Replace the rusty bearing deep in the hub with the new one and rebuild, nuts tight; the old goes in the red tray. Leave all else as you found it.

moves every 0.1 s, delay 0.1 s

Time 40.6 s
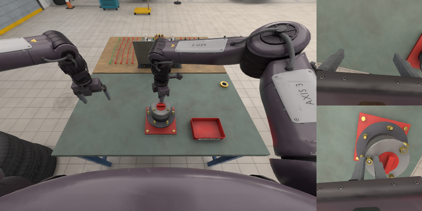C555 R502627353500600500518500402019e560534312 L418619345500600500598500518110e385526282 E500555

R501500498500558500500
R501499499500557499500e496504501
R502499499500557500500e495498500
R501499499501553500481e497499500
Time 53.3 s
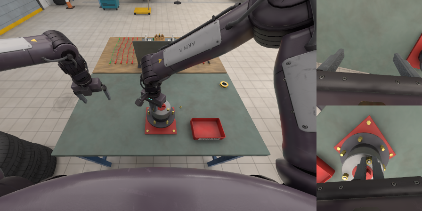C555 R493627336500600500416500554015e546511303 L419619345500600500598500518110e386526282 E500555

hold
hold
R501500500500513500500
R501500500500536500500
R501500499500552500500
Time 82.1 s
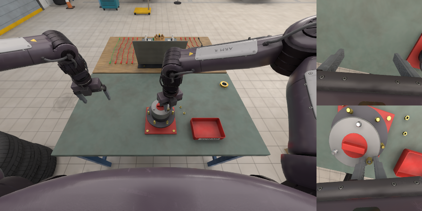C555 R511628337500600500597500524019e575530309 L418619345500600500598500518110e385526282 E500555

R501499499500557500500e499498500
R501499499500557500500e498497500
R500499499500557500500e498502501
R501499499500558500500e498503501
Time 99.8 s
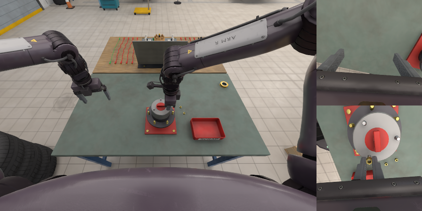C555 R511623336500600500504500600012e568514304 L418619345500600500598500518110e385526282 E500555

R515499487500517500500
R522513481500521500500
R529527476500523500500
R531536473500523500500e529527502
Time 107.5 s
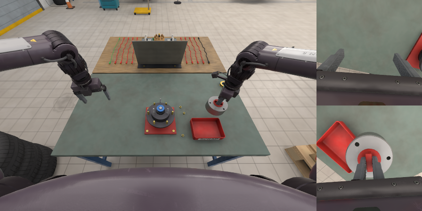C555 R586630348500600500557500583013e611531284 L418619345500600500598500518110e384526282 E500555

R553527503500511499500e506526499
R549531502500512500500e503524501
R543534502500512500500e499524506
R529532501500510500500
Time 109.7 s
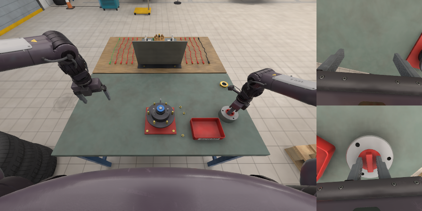C555 R616657350500600500577500564030e614551285 L418619345500600500598500518110e385526283 E500555

R492473498500503500500
R484476497500506500500
R468476497500509500500
R455476495500510500500
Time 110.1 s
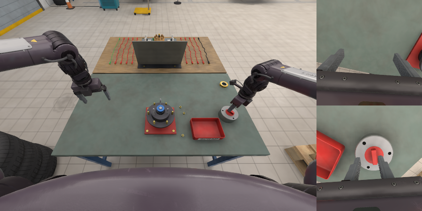C555 R611646350500600500581500559045e616547282 L418619345500600500598500518110e385526283 E500555

R446477495500510500500
R442479495500509500500
R441481495500508500500e487490516
R441482494500508500500e482484520
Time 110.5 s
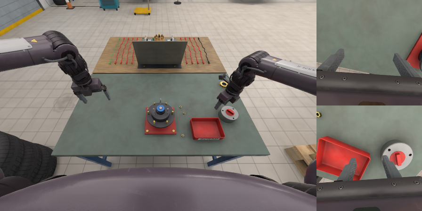C555 R587637348500600501588500547058e615544283 L418619345500600500598500518110e385526283 E500555

R440482495500509500500e478484523
R441483495500509500500e474482524
R441484494500508500500e470482525
R441485494500508500500e467484525
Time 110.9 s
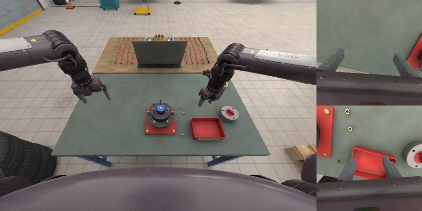C555 R561629347501600501594499535058e607536291 L418619345500600500598500518110e385526283 E500555

R441485495500508501500e465489524
R440487494500509501500e461489523
R441488494500509500500e458487521
R440488495500509500500e455492520
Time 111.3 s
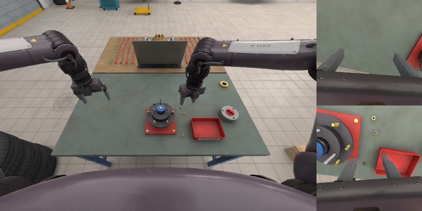C555 R534623344500600500597499523058e593530301 L418619345500600500598500518110e385526282 E500555

R441491495500510501500e452492517
R443494495500510501500e452494514
R453498495500510500500e459500511
R466505495500510500500e469507508
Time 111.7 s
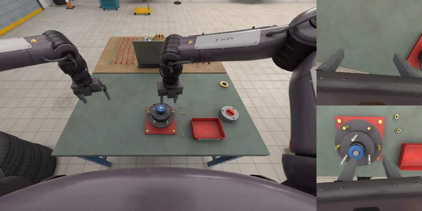C555 R509620343500600500600500509058e573526308 L418619345500600500598500518110e385526282 E500555

R483512498500507501500
R495514499
R501510499
hold
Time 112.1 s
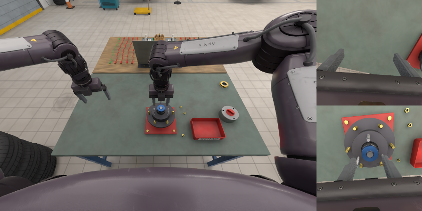C555 R502625342500600500600500500058e565529311 L419619345500600500598500518110e386526282 E500555

hold
hold
hold
R502499499
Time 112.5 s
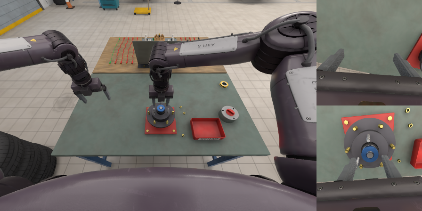C555 R502625342500600500600500500058e565529311 L418619345500600500598500518110e385526282 E500555

R503500499
R503500499
hold
hold
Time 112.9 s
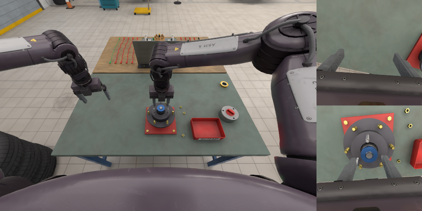C555 R502625342500600500600500500058e565529311 L418619345500600500598500518110e385526282 E500555

hold
R501510498
R501521498
R501522499
R501516500
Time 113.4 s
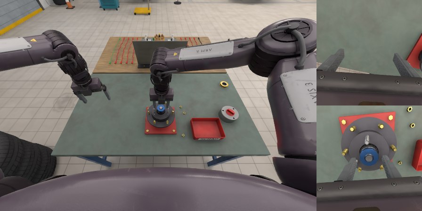C555 R502631342500600500600500500058e564532312 L418619345500600500598500518110e385526283 E500555

R501509499
hold
R501499498
R501499498501500500460
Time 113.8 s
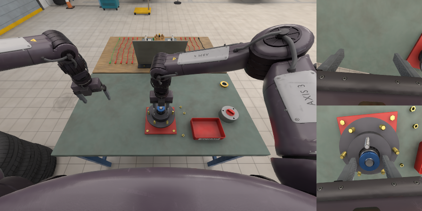C555 R502635342500600500600500500058e564535312 L418619345500600500598500518110e385526282 E500555

R501499499500500500460
R501499499500500500460
hold
R501499499500500500460
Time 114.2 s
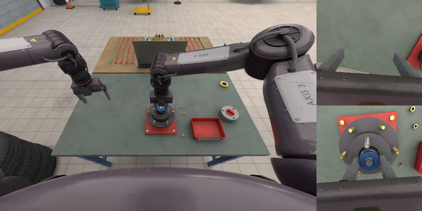C555 R502635342500600500600500500044e564535312 L418619345500600500598500518110e385526282 E500555

R501499499500500500490
R501499499500500500490
R501499499500500500490
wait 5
R501491499
R501482499
R501469499
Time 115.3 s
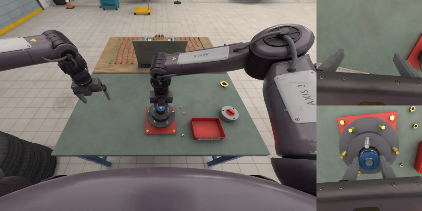C555 R502634342500600500600500500044e564534312 L418619345500600500598500518110e385526282 E500555

R502467497500501500500
R508474496500506500500
R517485495500511500500e514490495
R533494493500515500500e525487491
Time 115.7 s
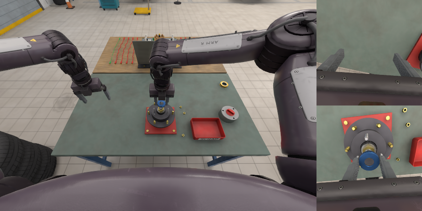C555 R503622342500600500600500497044e567528310 L418619345500600500598500518110e385526283 E500555

R547501490500516500500e537492488
R555507487500516500500e545501485
R558510486500516500500e547506482
R558512486500515500500e546509479
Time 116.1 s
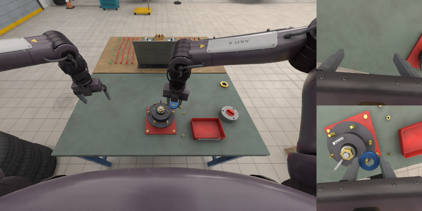C555 R522622338500600500596500473044e583525305 L419619345500600500598500518110e385526283 E500555

R558514486500514500500e543511476
R557516486500513500500e542515473
R557516487500513500500e540519470
R558518487499513500500e536518468
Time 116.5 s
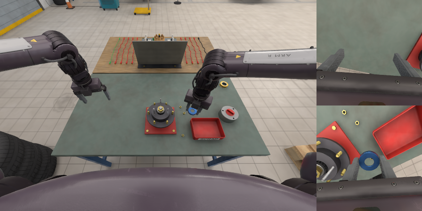C555 R546628332500600501588501453044e603530293 L418619345500600500598500518110e385526283 E500555

R557519486500512500500e530515467
R555519487500512499500e526513467
R554520487500513499500
R554522487500513500500e520523467
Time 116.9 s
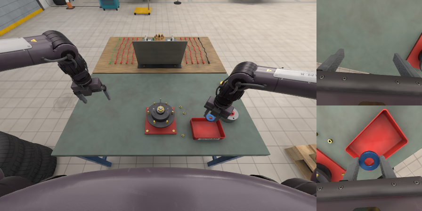C555 R571636327500600500577500437044e618537277 L418619345500600500598500518110e385526283 E500555

R554524487500513500500e518523466
R553527487500514499500e513520472
R551529488500515499500
R547532490501515500500
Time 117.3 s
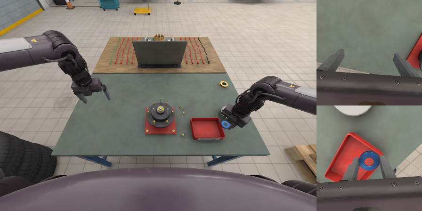C555 R595648322500600500563500422044e626547262 L418619346500600500598500518110e385526283 E500555

R540535491501515500500
R526532493500513499500
R513527496500509499500
R504520499501505500500
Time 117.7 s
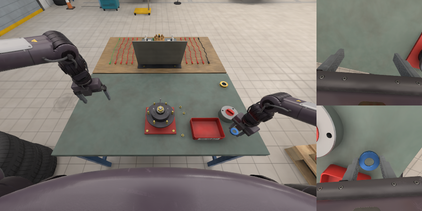C555 R612663318500600500544500410044e627551258 L418619346500600500598500518110e384526283 E500555

R500513499501502500514
R498506499
hold
hold
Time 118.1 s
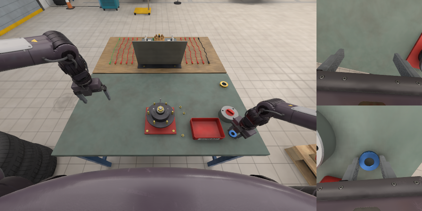C555 R614670318500600500540500408044e626553261 L418619346500600500598500518110e385526283 E500555

hold
hold
hold
hold
hold
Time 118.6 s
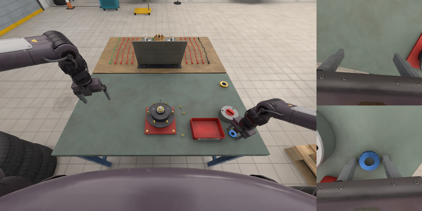C555 R613670318500600500540500408058e626553261 L418619346500600500598500518110e385526283 E500555

hold
R499499499
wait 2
R499487499500500500484
R497475500500501500500
R488471502500506500500
R478472503500510500500
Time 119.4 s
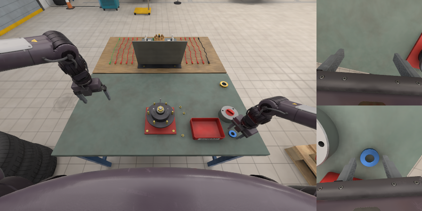C555 R613664318500600501539501408058e627551258 L418619346500600500598500518110e385526283 E500555

R464471507500512500500
R452470510500513500500
R446471511499513500500
R445473511499512500500
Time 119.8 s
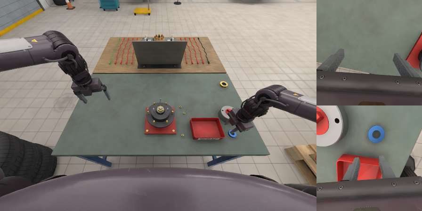C555 R598652321500600501523501403042e626550260 L418619346500600500598500518110e385526283 E500555

R444475511500511500500
R444476511500511500500
R444477511500511500500e477490541
R443478511500511500500e471481543
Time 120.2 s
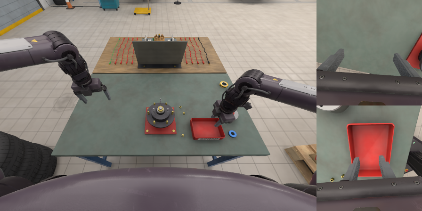C555 R574641326500600500505500400042e621547275 L418619346500600500598500518110e385526283 E500555

R443479511500511500500e464473543
R443479512500511500500e459469540
R444480512500511500500e456476536
R443481511500511500500e453479532
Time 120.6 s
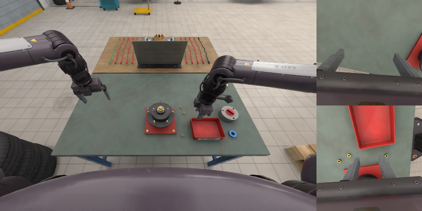C555 R549631332500600501489501401042e606536292 L418619345500600500598500518110e385526283 E500555

R443482511500511501500e451484528
R443483512500512501500e450489524
R443486511500513500500e446488520
R445488511500513500500e447491516
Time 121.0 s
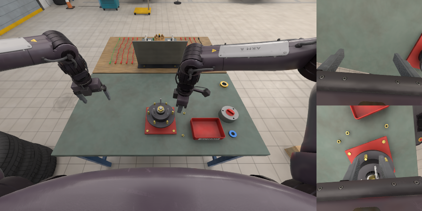C555 R524624337500600500472500404042e585529305 L418619345500600500598500518110e385526283 E500555

R454494509501513501500e457500512
R466501506501512501500
R483509503500509500500
R496514500500505500500
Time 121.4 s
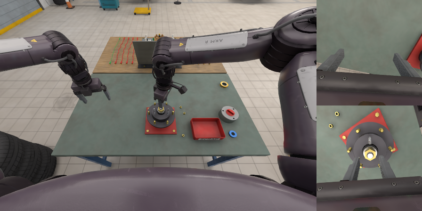C555 R503621342500600500454500411042e567528310 L419619345500600500598500518110e386526283 E500555

R502510499
R502503499
hold
hold
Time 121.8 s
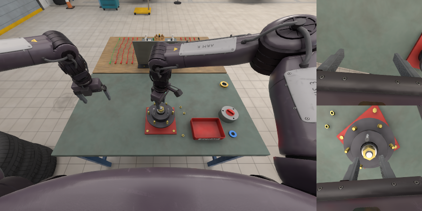C555 R502626342500600500450500414042e564531311 L419619345500600500598500518110e385526282 E500555

hold
hold
R503500499
hold
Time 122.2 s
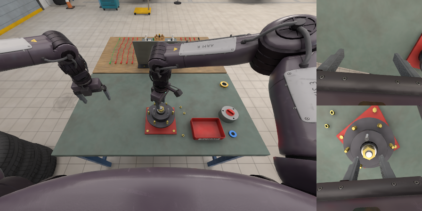C555 R502625342500600500450500413042e564531311 L418619345500600500598500518110e385526283 E500555

hold
hold
R501507498
R502515498
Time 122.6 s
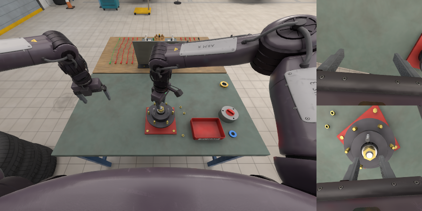C555 R502626342500600500450500413042e565531311 L418619345500600500598500518110e385526283 E500555

R502518499
R501516499
R501513498
R501510498
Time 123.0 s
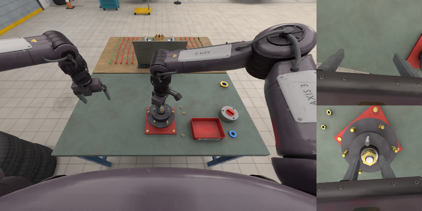C555 R502633342500600500450500413042e564535312 L418619345500600500598500518110e385526282 E500555

R501505499
R501501499
hold
R501499499500500501460
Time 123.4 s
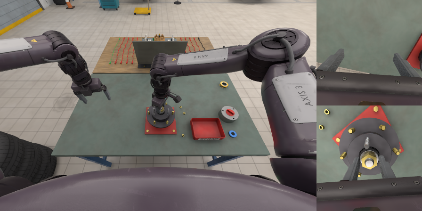C555 R502636342501600500450500413042e564537313 L418619345500600500598500518110e385526282 E500555

R501499499500500501460
R501500498500500500460
hold
R501499499500500500468
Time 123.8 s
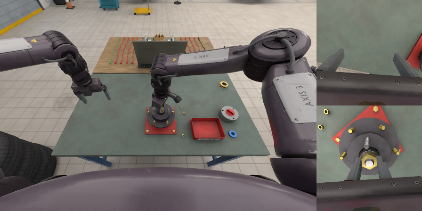C555 R502636342500600500450500413031e564537313 L418619345500600500598500518110e385526283 E500555

hold
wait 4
R501499499500477500500e494492499
R501499499500453500500
R501499499500444500500
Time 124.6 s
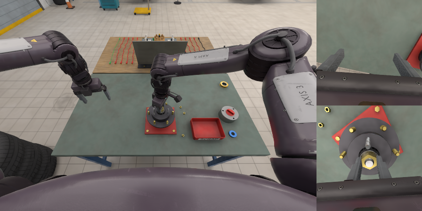C555 R502636342500600500462500408031e563535312 L418619345500600500598500518110e385526283 E500555

R501499499500444500500e489484497
R501499499500444500500
R501499499500444500500
R501499498500444500500e488485496
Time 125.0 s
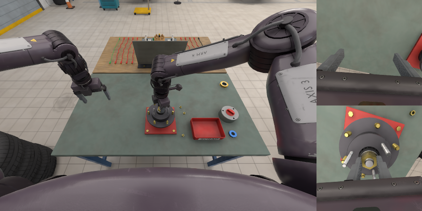C555 R502635342500600500544500410031e560528311 L418619345500600500598500518110e385526283 E500555

R501499498500444500500e491492498
R501499498500445500500e496497499
R501499498500445500500e498503501
R501499498499444500500e498503501
